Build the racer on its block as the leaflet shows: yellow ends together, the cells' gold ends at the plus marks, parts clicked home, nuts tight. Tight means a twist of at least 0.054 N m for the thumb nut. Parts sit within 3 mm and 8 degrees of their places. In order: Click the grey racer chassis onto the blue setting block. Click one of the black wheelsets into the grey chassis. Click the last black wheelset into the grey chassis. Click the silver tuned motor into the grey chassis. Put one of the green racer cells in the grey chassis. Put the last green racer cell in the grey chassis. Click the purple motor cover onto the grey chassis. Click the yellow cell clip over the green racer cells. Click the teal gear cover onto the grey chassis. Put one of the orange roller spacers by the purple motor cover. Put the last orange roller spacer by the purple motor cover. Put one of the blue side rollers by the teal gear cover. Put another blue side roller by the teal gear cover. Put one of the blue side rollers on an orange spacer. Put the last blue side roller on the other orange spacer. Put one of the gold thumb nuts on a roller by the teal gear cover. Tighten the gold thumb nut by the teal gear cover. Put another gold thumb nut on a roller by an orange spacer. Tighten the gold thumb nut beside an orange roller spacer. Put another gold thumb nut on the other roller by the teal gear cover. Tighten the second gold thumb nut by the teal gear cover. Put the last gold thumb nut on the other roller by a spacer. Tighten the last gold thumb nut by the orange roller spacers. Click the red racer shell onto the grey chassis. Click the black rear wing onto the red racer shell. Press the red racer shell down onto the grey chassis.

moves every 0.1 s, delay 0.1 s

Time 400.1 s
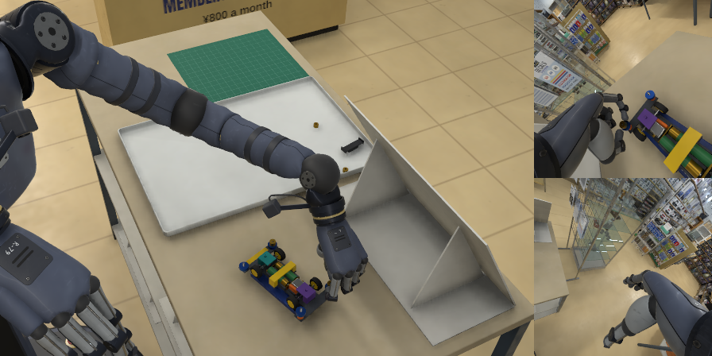C545 R453633337500600500590500457096t515488623i521606624m504606625r487607622l472604602e377615294 L531739425500600500460500591003t509466607i527441608m506456573r490458564l478460559e461693497

Lt509502499i493499499
Lt505498499i496503499
Lt502494498i500508498
Lt500491497i501510497
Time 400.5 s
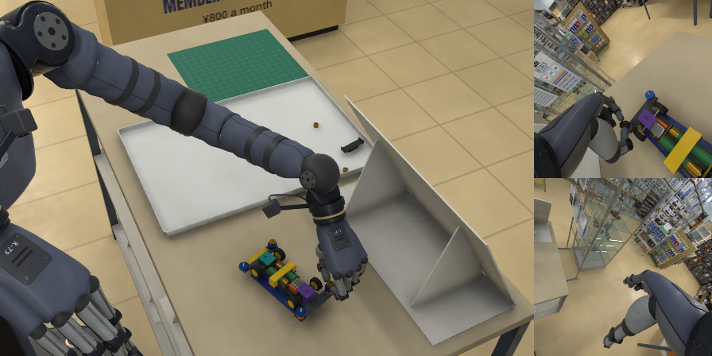C545 R453633337500600500590500457096t515488623i521606624m504606625r487607622l472604602e377615294 L531739425500600500460500591004t519467606i518440607m506456573r490458564l478460559e461693497

Lt498492498i501509497
hold
Li502508496
Lt499492496
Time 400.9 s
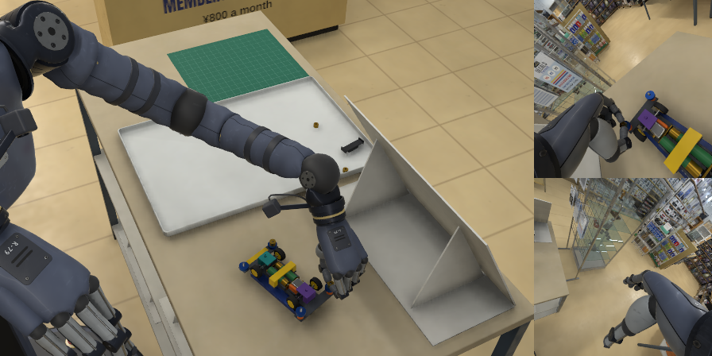C545 R453633337500600500590500457096t515488623i521606624m504606625r487607622l472604602e377614294 L531739425500600500460500591001t517465607i518442608m506456572r490458564l478460559e461693497

Lt499492496i503509496
Lt498491496
Li502509496
Lt499490497i500509496
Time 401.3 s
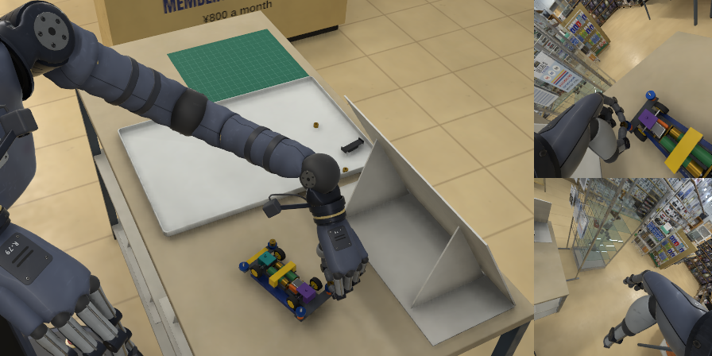C545 R453633337500600500590500457096t515488623i521606624m504606625r487607622l472604602e377615294 L531739425500600500459500591000t513465607i522443608m506456573r490458564l478460559e461693497

hold
Lt498500500i502501499
Lt497502500i504499499
Lt497503500i504498500
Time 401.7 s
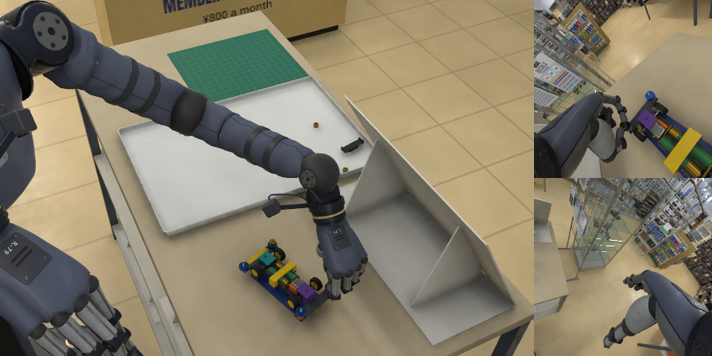C545 R453633337500600500590500457096t515488623i521606624m504606625r487607622l472604602e377615294 L531739425500600500460500591000t510463607i525444608m506456573r490458564l478460559e461693497

Lt500503500i501496500
Lt505503500i496495500
Lt509503500i491496500
Lt510502500i491497500
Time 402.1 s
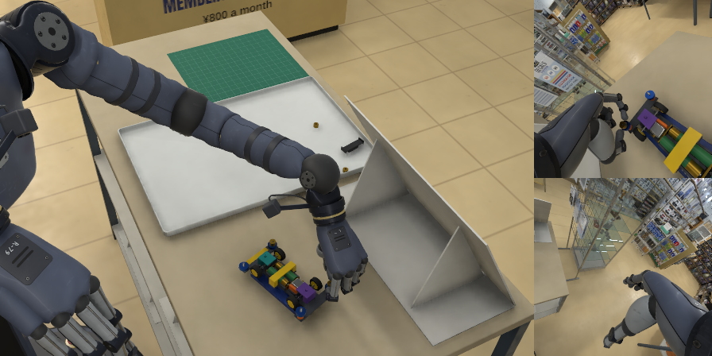C545 R453633337500600500590500457096t515488623i521606624m504606625r487607622l472604602e377615294 L531739425500600500460500591004t511467607i525439608m506456573r490458564l478460559e461693497

Lt507500499i495501499
Lt503496498i499506498
Lt500492497i501510497
Lt498491497i501510497
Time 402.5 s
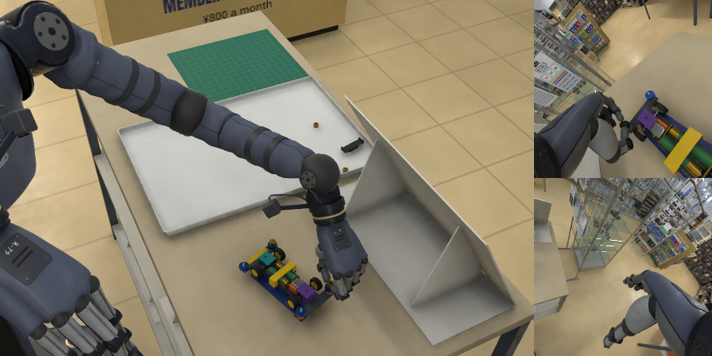C545 R453633337500600500590500457096t515488623i521606624m504606625r487607622l472604602e377615294 L531739425500600500460500591003t519467606i519441607m506456573r490458564l478460559e461693497

hold
Li502508497
Lt499492497
Lt498492497
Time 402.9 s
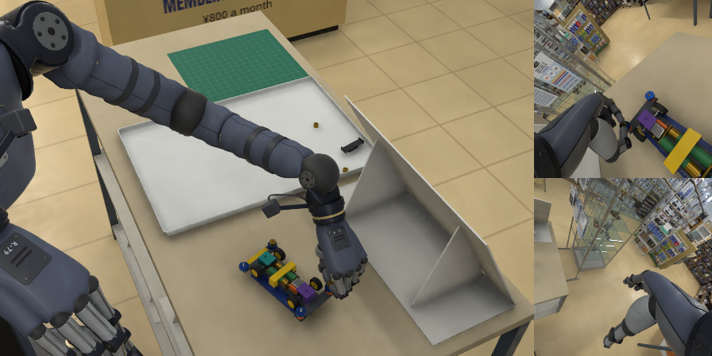C545 R453633337500600500590500457096t515488623i521606624m504606625r487607622l472604602e377614294 L531739425500600500460500591001t517465606i519443608m506456572r490458564l478460559e461693497

Lt498491497i502508496
Li502509496
Lt499490496
Li500509496
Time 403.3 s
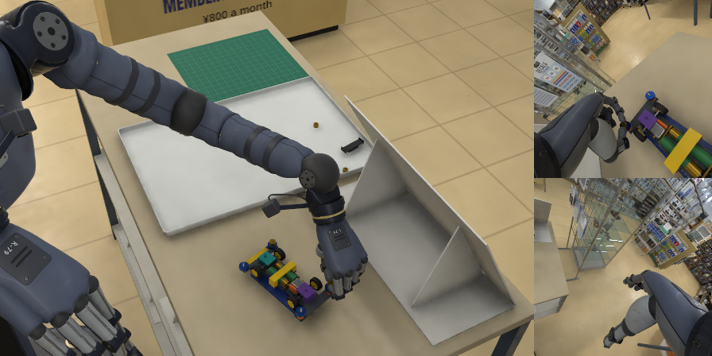C545 R453633337500600500590500457096t515488623i521606624m504606625r487607622l472604602e377615294 L531739425500600500459500591000t514464607i523443608m506456573r490458564l478460559e461693497

Lt497498500i502502500
Lt496500500i503500500
Lt495502500i503497500
Lt498503499
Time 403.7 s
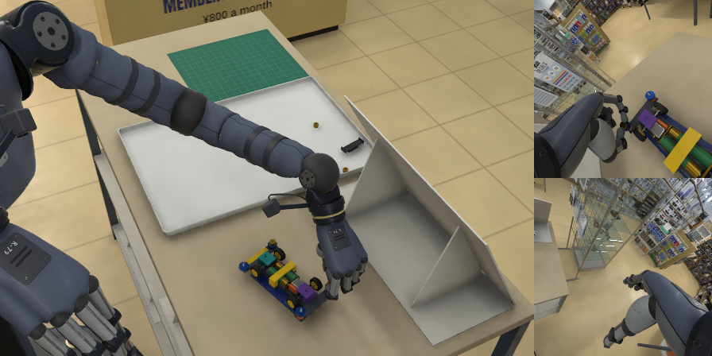C545 R453633337500600500590500457096t515488623i521606624m504606625r487607622l472604602e377615294 L531739425500600500459500591000t509464607i527444608m506456573r490458564l478460559e461693497

Lt503503499i498495499
Lt508503500i493496500
Lt510503500i490496500
Lt508501500i493499500
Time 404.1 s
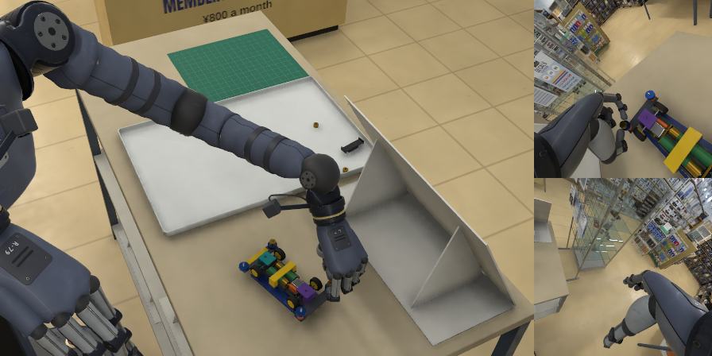C545 R453633337500600500590500457096t515488623i521606624m504606625r487607622l472604602e377615294 L531739425500600500460500591005t513467606i523439608m506456573r490458564l478460559e461693497

Lt504497499i497504499
Lt501493498i500509497
Lt500491498i501511497
Lt498493498
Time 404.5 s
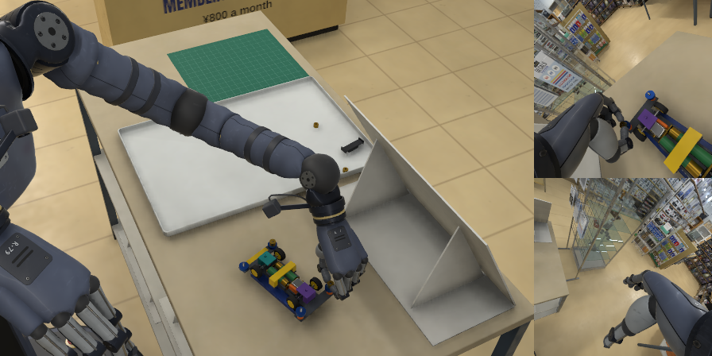C545 R453633337500600500590500457096t515488623i521606624m504606625r487607622l472604602e377615294 L531739425500600500460500591001t519466606i518442607m506456572r490458564l478460559e461693497

hold
Lt498492497i502508496
hold
Lt498492496i503508496
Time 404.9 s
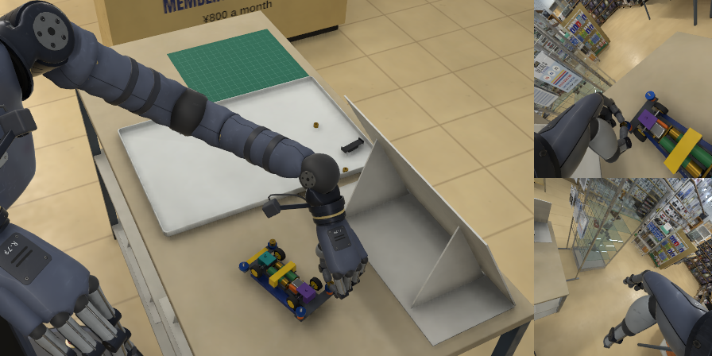C545 R453633337500600500590500457096t515488623i521606624m504606625r487607622l472604602e377614294 L531739425500600500460500591001t517465607i519443608m506456572r490458564l478460559e461693497

Lt498491496
Lt498491497i502509496
Lt499490497
Li499509496
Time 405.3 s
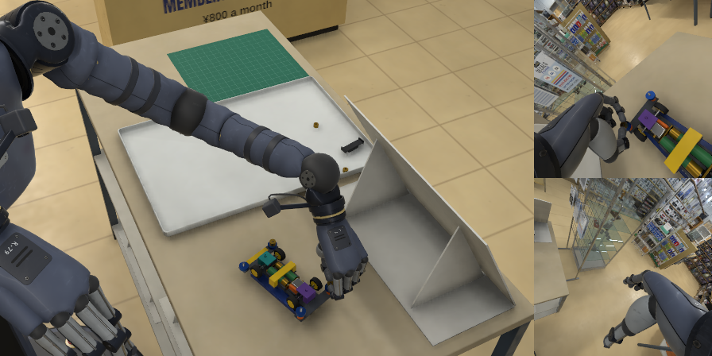C545 R453633337500600500590500457096t515488623i521606624m504606625r487607622l472604602e377615294 L531739425500600500459500591000t513464607i524443608m506456573r490458564l478460559e461693497

Lt497500499i502501499
Lt495502499i503498499
Li503498499
Lt500503500i500496500
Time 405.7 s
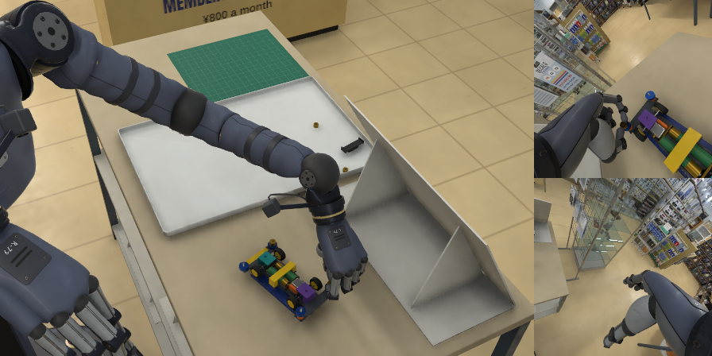C545 R453633337500600500590500457096t515488623i521606624m504606625r487607622l472604602e377615294 L531739425500600500460500591000t508464606i527443607m506456573r490458564l478460559e461693497

Lt506503500i495496500
Lt510503500i491496500
Lt510502500i492497500
Lt506499500i496502500
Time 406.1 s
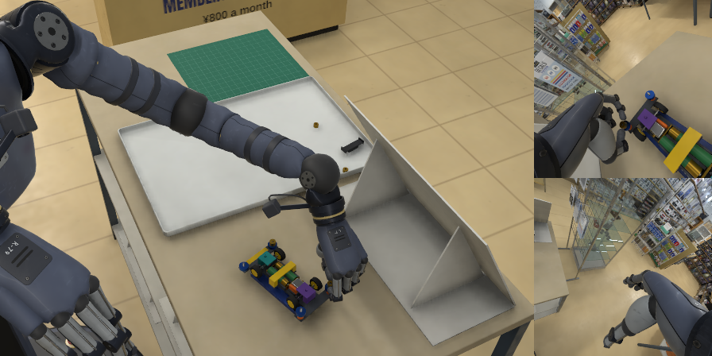C545 R453633337500600500590500457096t515488623i521606624m504606625r487607622l472604602e377615294 L531739425500600500460500591005t513467606i523439607m506456573r490458564l478460559e461693497

Lt502495499i499507498
Lt500491497i501511497
Lt499492497i502509497
hold
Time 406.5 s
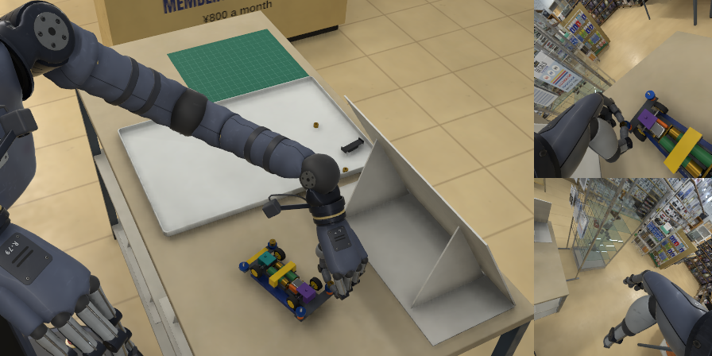C545 R453633337500600500590500457096t515488623i521606624m504606625r487607622l472604602e377614294 L531739425500600500460500591001t518465606i518442607m506456572r490458564l478460559e461693497

Lt499493497
Lt498493497i501508496
Lt498492497i502508496
Lt498491497i502509496
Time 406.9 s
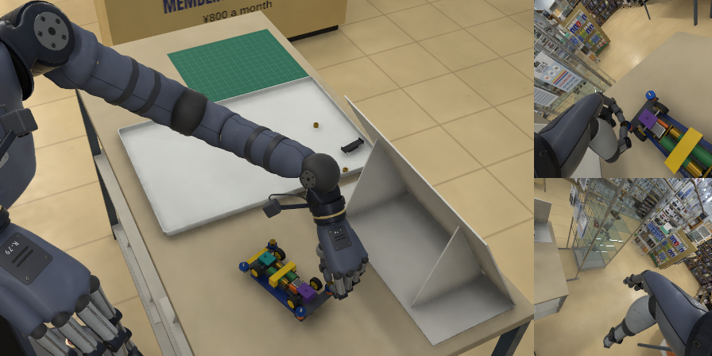C545 R453633337500600500590500457096t515488623i521606624m504606625r487607622l472604602e377615294 L531739425500600500460500591001t516465606i520442608m506456573r490458564l478460559e461693497

Lt498491497
Lt499491497i500509496
Lt500491497i499509496
Lt498499500i502502499
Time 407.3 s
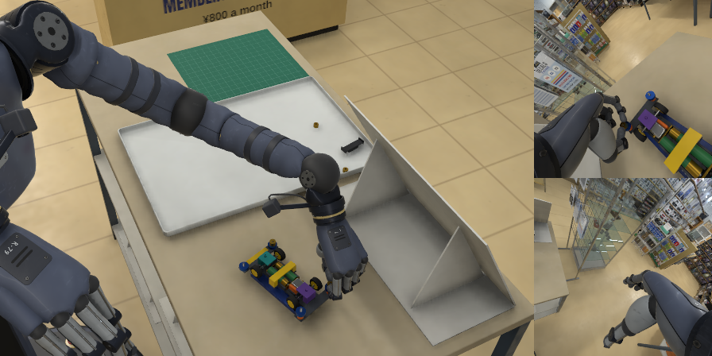C545 R453633337500600500590500457096t515488623i521606624m504606625r487607622l472604602e377615294 L531739425500600500460500591000t511463606i525444608m506456573r490458564l478460559e461693497

Lt497502500i503499499
Lt497503500i503497500
Lt499503500i501496500
Lt504503500i497495500
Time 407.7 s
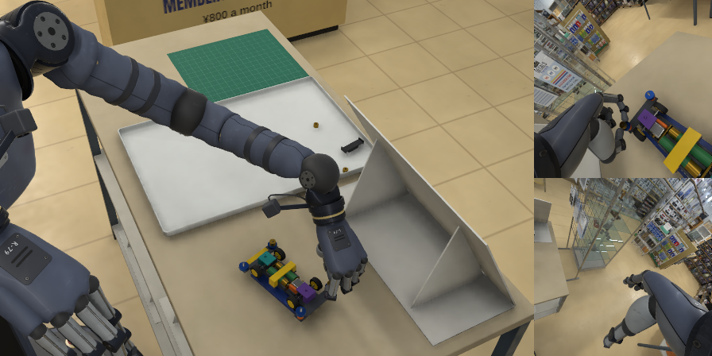C545 R453633337500600500590500457096t515488623i521606624m504606625r487607622l472604602e377615294 L531739425500600500460500591000t508465606i528444607m506456573r490458564l478460559e461693497

Lt509503500i492495500
Lt511503500i491497500
Lt507500500i493500500
Lt503497499i498505499
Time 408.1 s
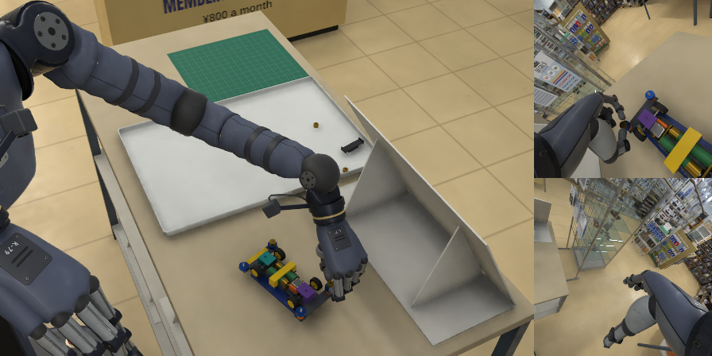C545 R453633337500600500590500457096t515488623i521606624m504606625r487607622l472604602e377615294 L531739425500600500460500591006t518468606i520438608m506456573r490458564l478460559e461693497

Lt501492497i501509497
Lt501491497i502510497
Lt498492497i501508497
Li501508497
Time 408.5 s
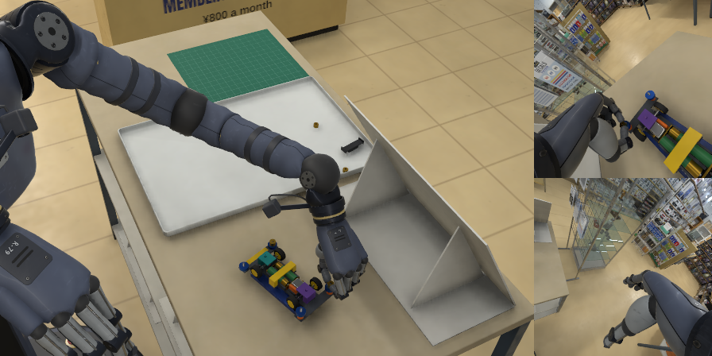C545 R453633337500600500590500457096t515488623i521606624m504606625r487607622l472604602e377614294 L531739425500600500460500591001t519466606i519442607m506456573r490458564l478460559e461693497

Lt498492497i502508496
Lt498492497
Li502508496
Lt498491496i501509496
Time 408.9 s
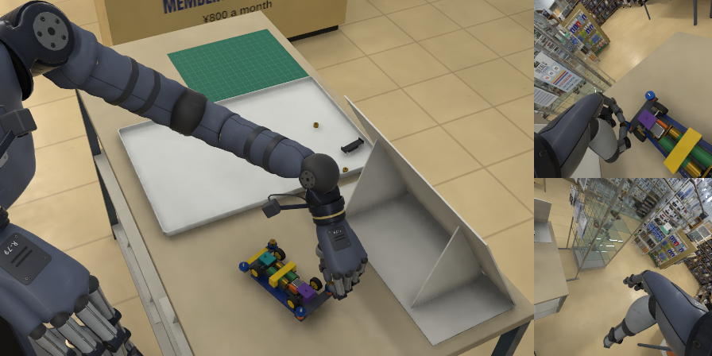C545 R453633337500600500590500457096t515488623i521606624m504606625r487607622l472604602e377614294 L531739425500600500460500591000t515465607i521443608m506456573r490458564l478460559e461693497

Li501509496
Lt499490497i501509496
hold
Lt496500500i502500500
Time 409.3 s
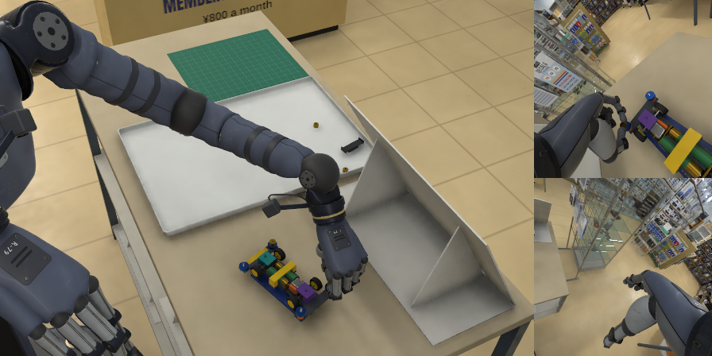C545 R453633337500600500590500457096t515488623i521606624m504606625r487607622l472604602e377615294 L531739425500600500460500591000t512464607i524444608m506456573r490458564l478460559e461693497

Lt496502500i503497500
Lt497503499
Lt502503499i499496499
Lt507503500i494496500
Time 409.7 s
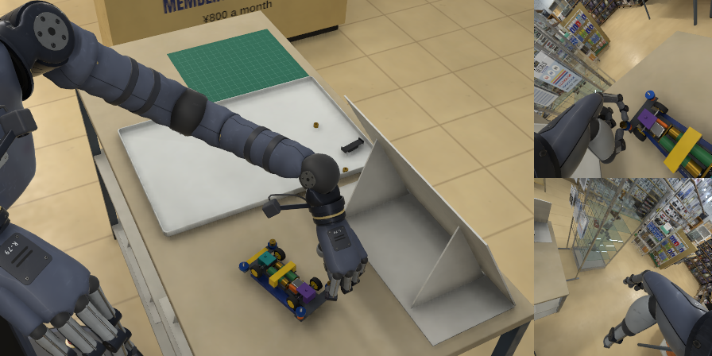C545 R453633337500600500590500457096t515488623i521606624m504606625r487607622l472604602e377615294 L531739425500600500460500591001t508465606i528442608m506456573r490458564l478460559e461693497

Lt510503500i490496499
Lt508502500i492498500
Lt505499499i496503499
Lt502494498i500508498
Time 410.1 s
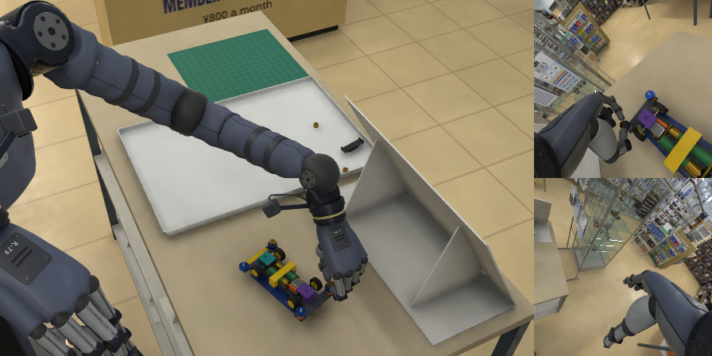C545 R453633337500600500590500457096t515488623i521606624m504606625r487607622l472604602e377615294 L531739425500600500460500591006t518468606i518438607m506456573r490458564l478460559e461693497

L500500500t501491498i502511497
Lt498492498
hold
hold
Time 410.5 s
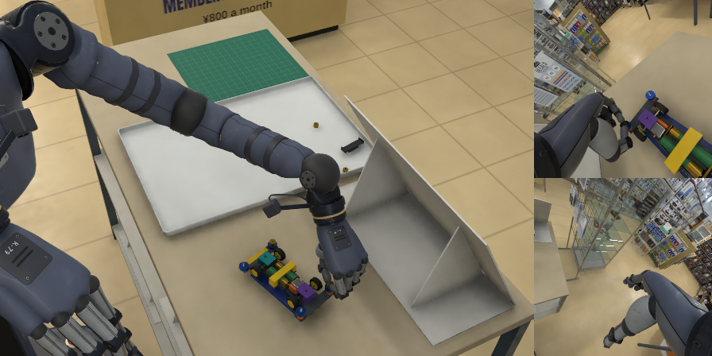C545 R453633337500600500590500457096t515488623i521606624m504606625r487607622l472604602e377614294 L531739425500600500460500591001t518465606i519443608m506456573r490458564l478460559e461693497

Lt498492497i502508496
Lt498492497
Lt497492497i502509496
Lt498491497i501509496
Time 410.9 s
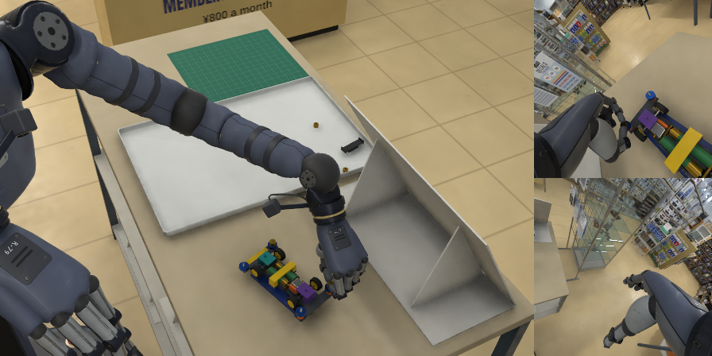C545 R453633337500600500590500457096t515488623i521606624m504606625r487607622l472604602e377615294 L531739425500600500459500591000t515465607i521442608m506456573r490458564l478460559e461693497

hold
Lt500490496i499509495
Lt498499500i503502499
Lt496502500i504499499
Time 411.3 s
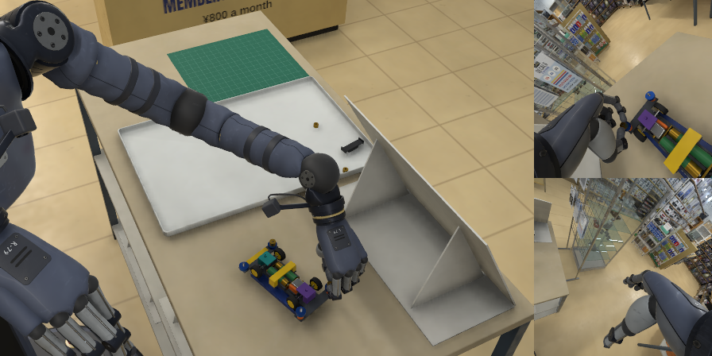C545 R453633337500600500590500457096t515488623i521606624m504606625r487607622l472604602e377615294 L531739425500600500460500591000t511463607i524444608m506456573r490458564l478460559e461693497

Li504497500
Lt500503500i501496500
Lt505503500i496495500
Lt509503500i491496500
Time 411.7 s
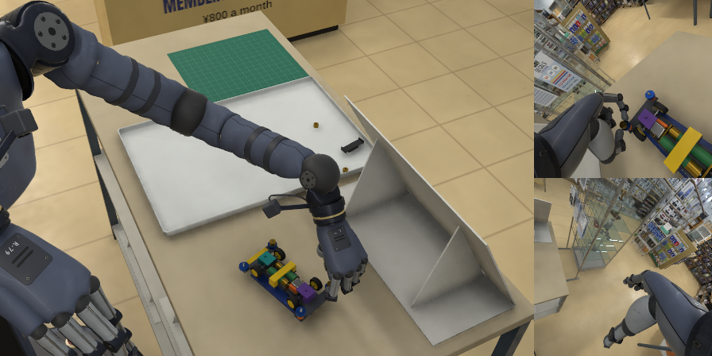C545 R453633337500600500590500457096t515488623i521606624m504606625r487607622l472604602e377615294 L531739425500600500460500591002t509466606i528441608m506456573r490458564l478460559e461693497

Lt510502500i491497500
Lt507500499i495501499
Lt503496498i499506498
Lt500492497i501510497
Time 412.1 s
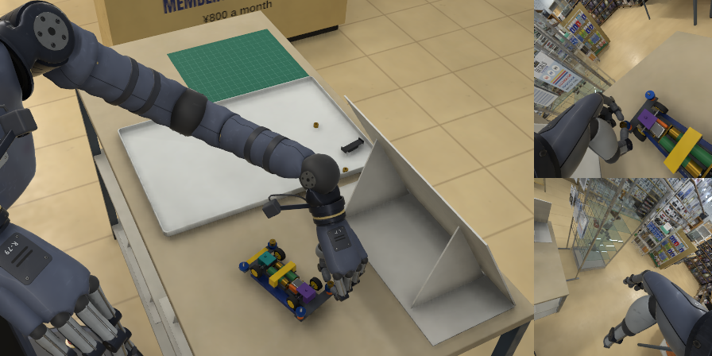C545 R453633337500600500590500457096t515488623i521606624m504606625r487607622l472604602e377615294 L531739425500600500460500591005t519468606i518439607m506456573r490458564l478460559e461693497

Lt498491497i501510497
hold
hold
Lt498492497i502508496
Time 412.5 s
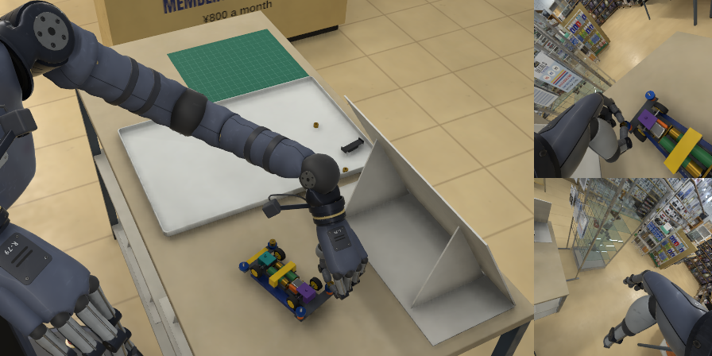C545 R453633337500600500590500457096t515488623i521606624m504606625r487607622l472604602e377614294 L531739425500600500460500591001t517465606i518442607m506456572r490458564l478460559e461693497

hold
Lt498491497i503509496
Lt498491497i503509496
hold
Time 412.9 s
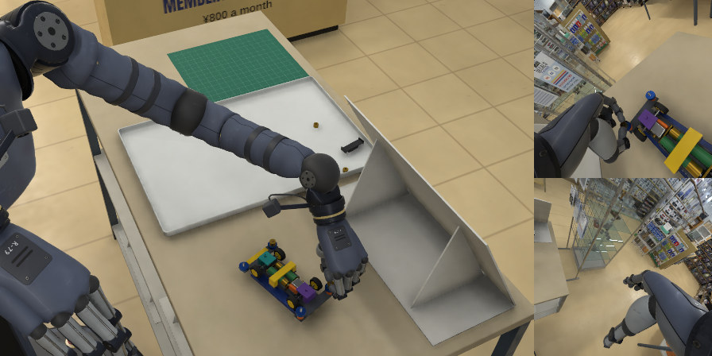C545 R453633337500600500590500457096t515488623i521606624m504606625r487607622l472604602e377615294 L531739425500600500459500591000t514465606i521443608m506456573r490458564l478460559e461693497

Lt500491497i500509496
Lt498499500i502502500
Lt497501500i503500500
Lt496503500i503497500
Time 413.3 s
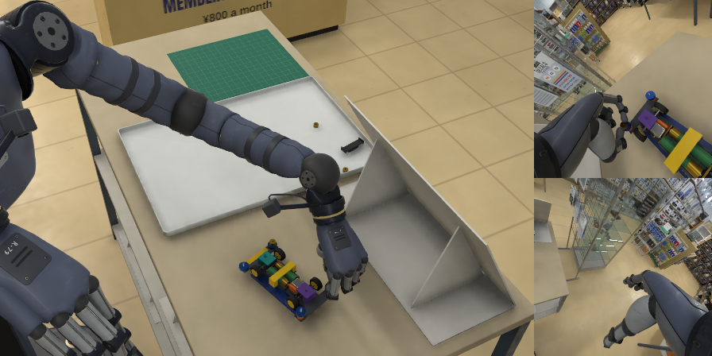C545 R453633337500600500590500457096t515488623i521606624m504606625r487607622l472604602e377615294 L531739425500600500460500591000t510463606i527445608m506456573r490458564l478460559e461693497

Lt498503500
Lt503503500i497495500
Lt508503500i493495500
Lt510503500i490496500
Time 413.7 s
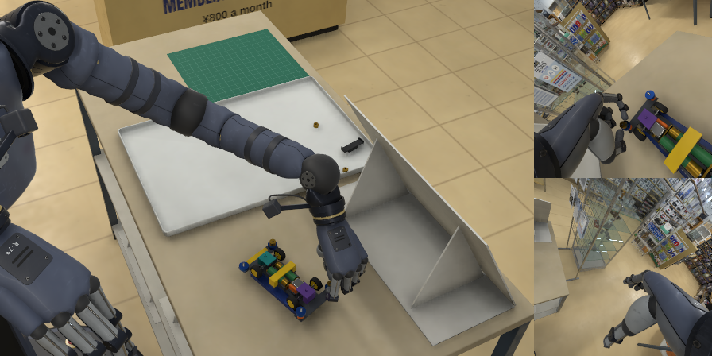C545 R453633337500600500590500457096t515488623i521606624m504606625r487607622l472604602e377615294 L531739425500600500460500591004t511467606i525439608m506456573r490458564l478460559e461693497

Lt508501500i493499500
Lt504497499i497504499
Lt502493498i501509497
Lt501491497i502511496
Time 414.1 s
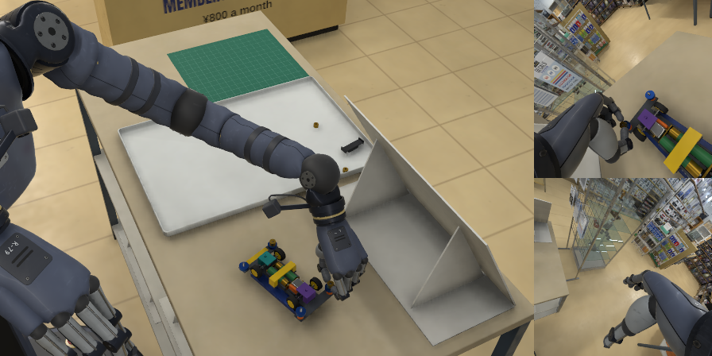C545 R453633337500600500590500457096t515488623i521606624m504606625r487607622l472604602e377615294 L531739425500600500460500591002t519466606i519441607m506456573r490458564l478460559e461693497

Lt498492498
hold
hold
Lt499492496i502508496
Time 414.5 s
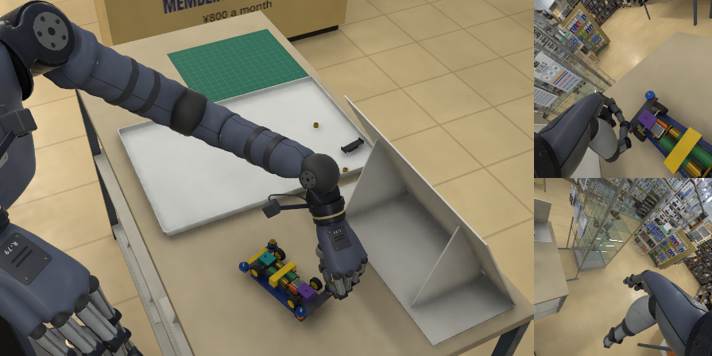C545 R453633337500600500590500457096t515488623i521606624m504606625r487607622l472604602e377614294 L531739425500600500460500591001t517465607i519442608m506456573r490458564l478460559e461693497

Lt498492496
Lt498491496i502509496
Lt498491497
Li500509496
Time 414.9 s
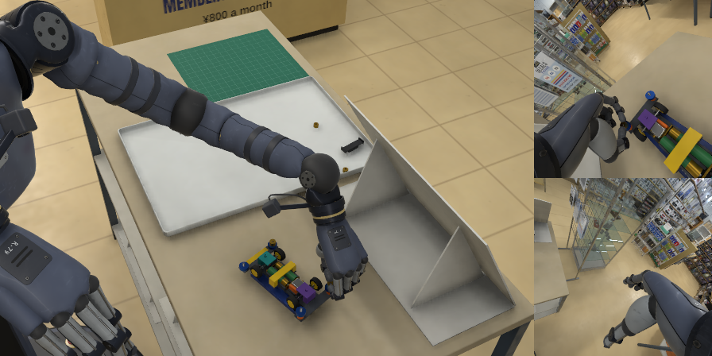C545 R453633337500600500590500457096t515488623i521606624m504606625r487607622l472604602e377614294 L531739425500600500459500591000t513464607i523443608m506456573r490458564l478460559e461693497

Li499509496
Lt497500499i503501499
Lt495502499i503498499
Li503497500
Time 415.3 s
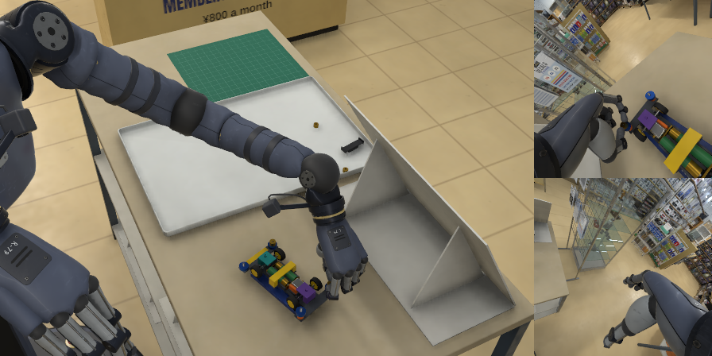C545 R453633337500600500590500457096t515488623i521606624m504606625r487607622l472604602e377615294 L531739425500600500460500591000t509464606i527444607m506456573r490458564l478460559e461693497

Lt501503500i500496500
Lt506503500i495496500
Lt510503500i491496500
Lt509502500i491497500
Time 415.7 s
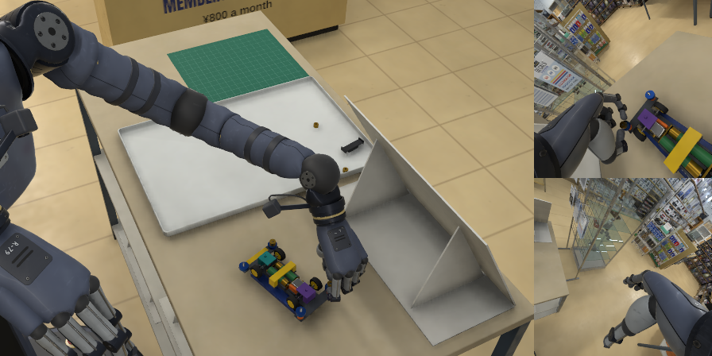C545 R453633337500600500590500457096t515488623i521606624m504606625r487607622l472604602e377615294 L531739425500600500460500591005t513468606i523439607m506456573r490458564l478460559e461693497

Lt506499500i496502500
Lt502495499i499507498
Lt501491498i502511497
Lt498492498i501509497
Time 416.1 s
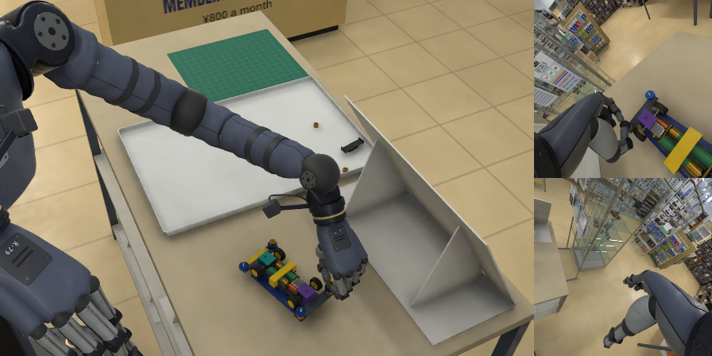C545 R453633337500600500590500457096t515488623i521606624m504606625r487607622l472604602e377615294 L531739425500600500460500591002t519466606i518442607m506456573r490458564l478460559e461693497

hold
Lt498493497i501508496
Lt498492496i502508496
Li503508496
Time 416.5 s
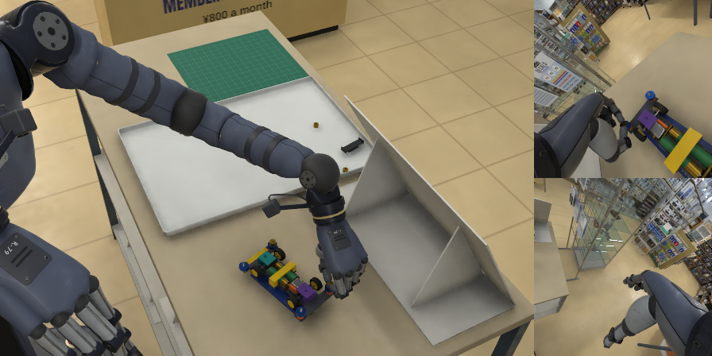C545 R453633337500600500590500457096t515488623i521606624m504606625r487607622l472604602e377615294 L531739425500600500460500591001t517465606i519442608m506456573r490458564l478460559e461693497

Lt498491497
Lt498491497i502509496
hold
Lt500491497i500510496
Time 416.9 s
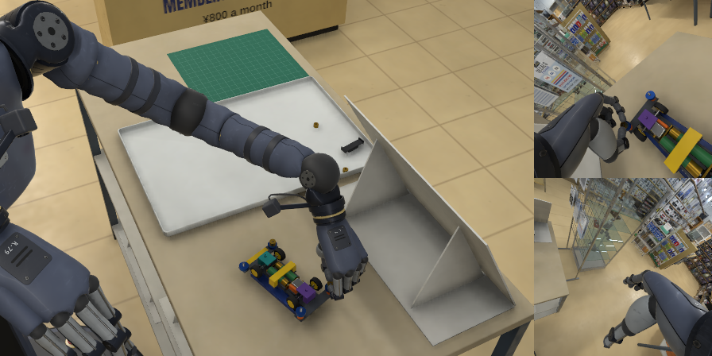C545 R453633337500600500590500457096t515488623i521606624m504606625r487607622l472604602e377615294 L531739425500600500459500591000t513464607i524443608m506456573r490458564l478460559e461693497

Lt497499500i502502499
Lt496501500i503499499
Lt496503500i503497500
Lt499503500i501496500
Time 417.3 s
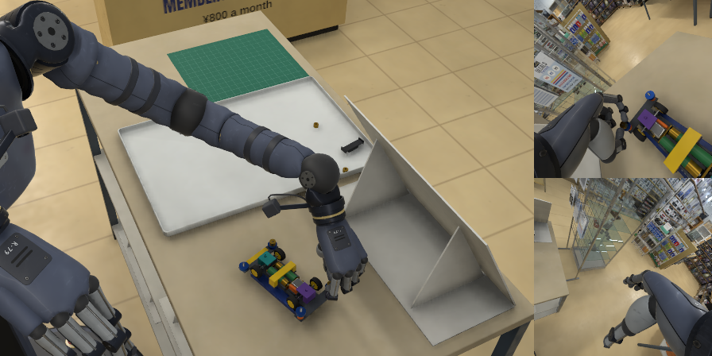C545 R453633337500600500590500457096t515488623i521606624m504606625r487607622l472604602e377615294 L531739425500600500460500591000t509464607i527444607m506456573r490458564l478460559e461693497

Lt504503500i497496500
Lt509503500i492496500
Lt510502500i491497500
Lt507500499i494500499
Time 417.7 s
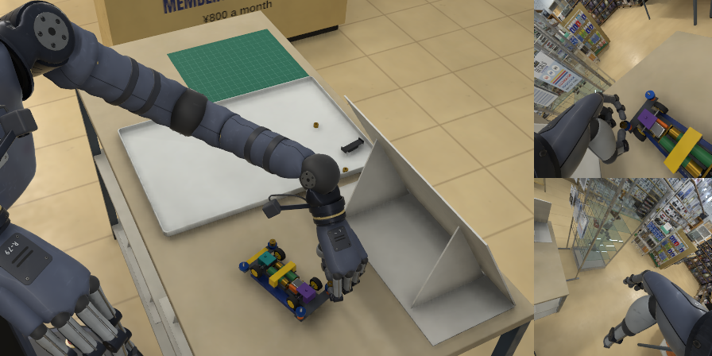C545 R453633337500600500590500457096t515488623i521606624m504606625r487607622l472604602e377615294 L531739425500600500460500591006t516468607i521438608m506456573r490458564l478460559e461693497

Lt503497499i498505499
Lt501493498i501509498
Lt500491497i501510497
Lt499492498i501508497
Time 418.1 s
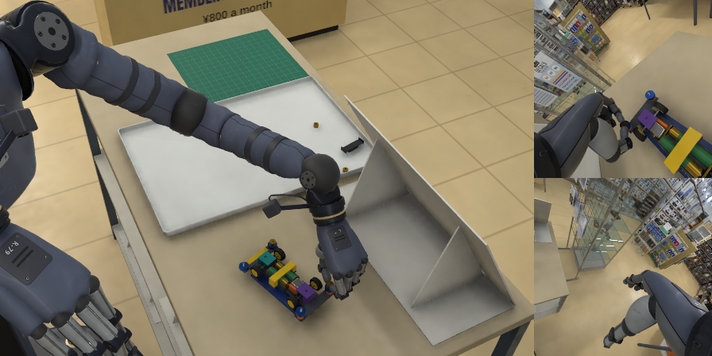C545 R453633337500600500590500457096t515488623i521606624m504606625r487607622l472604602e377614294 L531739425500600500460500591001t518466606i519442607m506456573r490458564l478460559e461693497

Lt499493497
Lt498492497i502508496
hold
Lt498492497i503509496
